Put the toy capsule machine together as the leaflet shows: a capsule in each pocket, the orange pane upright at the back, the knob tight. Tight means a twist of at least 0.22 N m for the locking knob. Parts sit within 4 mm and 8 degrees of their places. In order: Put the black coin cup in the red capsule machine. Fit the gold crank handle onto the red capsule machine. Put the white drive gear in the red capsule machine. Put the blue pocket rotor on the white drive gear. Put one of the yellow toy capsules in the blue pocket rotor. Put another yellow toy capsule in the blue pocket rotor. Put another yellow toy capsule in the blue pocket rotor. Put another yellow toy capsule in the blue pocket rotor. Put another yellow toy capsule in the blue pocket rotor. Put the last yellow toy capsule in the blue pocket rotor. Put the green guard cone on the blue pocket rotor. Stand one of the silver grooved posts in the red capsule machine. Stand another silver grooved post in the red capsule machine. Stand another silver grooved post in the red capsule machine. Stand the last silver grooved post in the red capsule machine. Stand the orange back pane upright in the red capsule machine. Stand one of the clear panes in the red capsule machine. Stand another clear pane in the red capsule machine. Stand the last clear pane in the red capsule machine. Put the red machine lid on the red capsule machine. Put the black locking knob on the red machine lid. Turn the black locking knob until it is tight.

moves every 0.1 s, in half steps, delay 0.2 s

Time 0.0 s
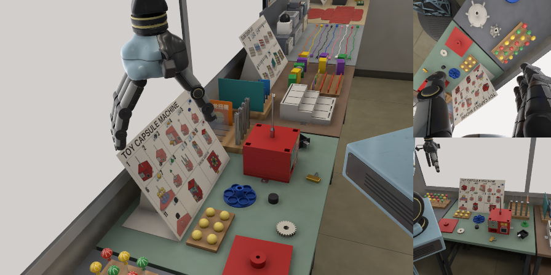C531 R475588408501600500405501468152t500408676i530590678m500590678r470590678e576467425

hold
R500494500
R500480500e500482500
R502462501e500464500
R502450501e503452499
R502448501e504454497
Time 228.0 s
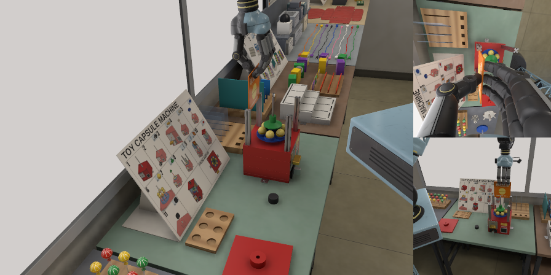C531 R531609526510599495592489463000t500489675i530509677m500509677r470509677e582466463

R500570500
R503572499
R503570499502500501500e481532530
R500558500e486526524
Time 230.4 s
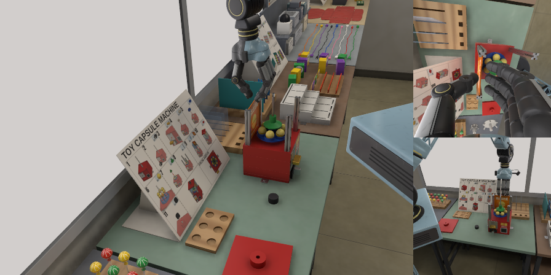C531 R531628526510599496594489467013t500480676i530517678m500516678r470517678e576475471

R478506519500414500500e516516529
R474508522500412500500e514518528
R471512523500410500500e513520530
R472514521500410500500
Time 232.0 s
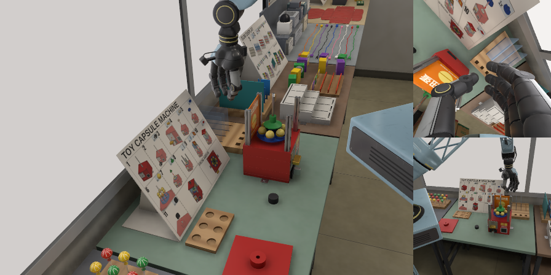C531 R509636544496600509451490586013t500480676i530517678m500516678r470517678e593496498

R476518523501418503500
R476518523501418503500e520568539
R474520522500418500500e516574537
R477522521500418500500
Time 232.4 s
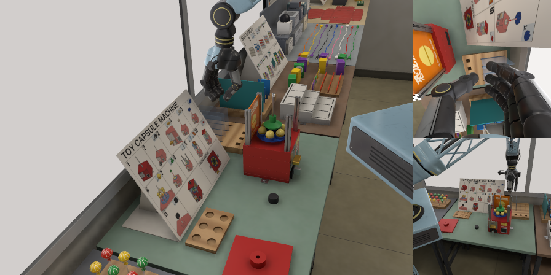C531 R504640549492600504411491544013t500480676i530517678m500516678r470517678e598508507

R475522520500418500500
R478522519502418501500
R476522519501418503500e491570520
R479524518499418502500e488572516
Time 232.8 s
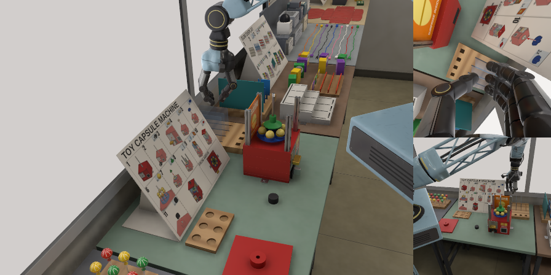C531 R499644553491600498401491487013t500480676i530517678m500516678r470517678e600523514

R480526516500418500500e480568512
R481528513502422501500e475560509
R483530509502426501500e475554504
R490526506502440501500e480542503
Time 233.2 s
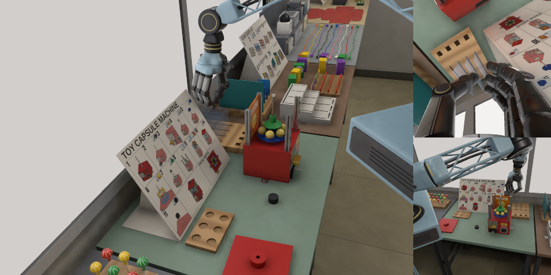C531 R494648557493599492425489435013t500480676i530517678m500516678r470517678e597537518

R496522503500456500500
R498512499500476500500
hold
R498500499502498501500
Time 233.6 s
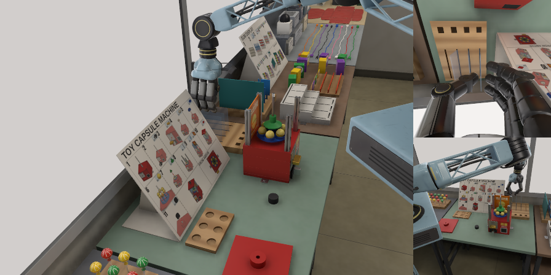C531 R492654558496599490460489409013t500480676i530517678m500516678r470517678e593547518

hold
hold
hold
R501516503496500500500
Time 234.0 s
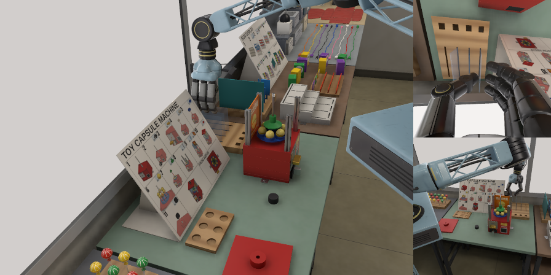C531 R492654558496599490464489407013t500480676i530517678m500516678r470517678e592547518

R500530504492500502500
R501538503492500502500
R499530502496500503500
R501526498
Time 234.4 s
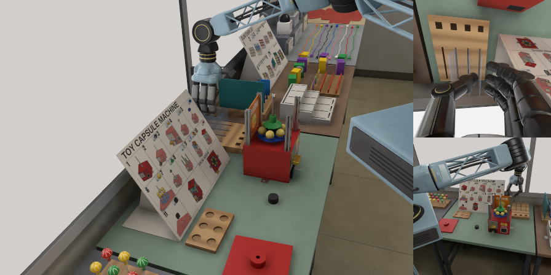C531 R491658558495599486464486408013t500480676i530517678m500516678r470517678e592551518

R500524500
R500516500
hold
R501500498
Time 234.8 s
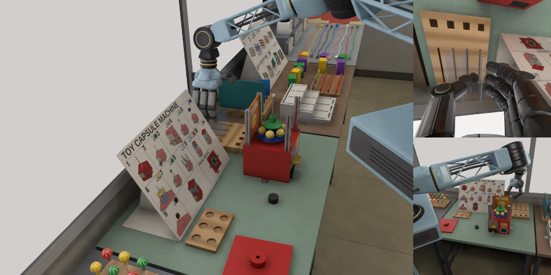C531 R491664558495599485465484408013t500480676i530517678m500516678r470517678e591555519

Rt500502500i500499500m500499500r500499500
Rt500505500i500496500m500495500r500496500
hold
Rt500505500i500496500m500495500r500495500
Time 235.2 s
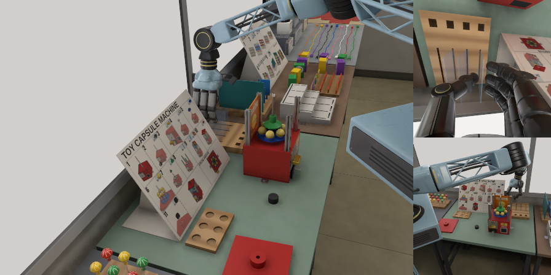C531 R491664558495599485465484408012t500481676i530517678m500516678r470517678e591555519

Rt500505500i500496500m500495500r500495500
Rt500505500i500496500m500495500r500495500
Rt500505500i500496500r500495500
Rt500499500i500496500m500500499r500496500
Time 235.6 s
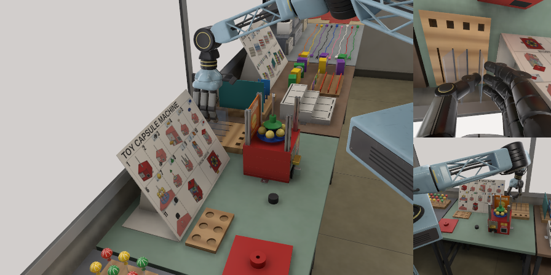C531 R491664558495599485465485408001t500486676i530512678m500511678r470511678e591555519

Rt500506497i500498499m500497498r500498499
Rt500516492i500494497m500491496r500493496
Rt500525487i500490495m500487495r500489494
Rt500526486i500488494m500486494r500487494
hold
